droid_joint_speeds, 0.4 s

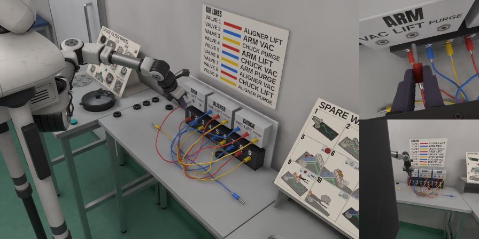R joints -53 102 92 117 108 68 -65, 783 -53 158, 50 -5 -86, -10 -100 0, 13. Torso joints 688. Camera -101 -963 917, 57 60 -55, 72 -69 -1

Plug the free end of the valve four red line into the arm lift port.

[0.04, -0.01, 0.01, -0.05, -0.03, 0.01, 0.02, 1.00, 0.000]
